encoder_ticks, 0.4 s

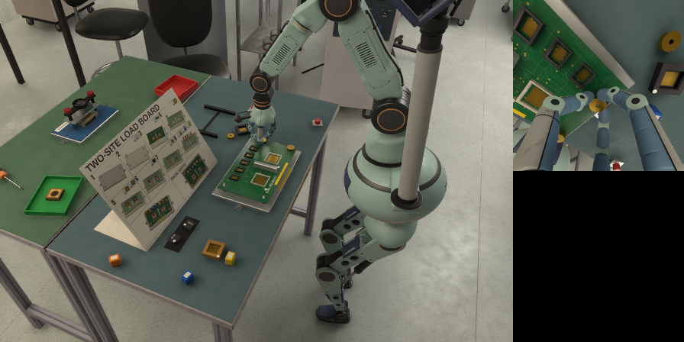R joints 4 19 123 1 30 81, 384 -26 46, 0 0 -100, 8 -100 0, 17, tips 0 -16 146, 13 -1 144, -10 17 145. Torso joints 275. Base. Camera 161 1122 987, 15 -71 -68, -98 -21 1
2091,2263,3447,2064,2390,2964,17,0,-16,146,13,-1,144,-10,17,145,275,0,0,2048

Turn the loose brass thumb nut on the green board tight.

2093,2259,3451,2060,2392,3057,20,1,10,130,-20,6,125,8,-22,120,275,0,0,2048
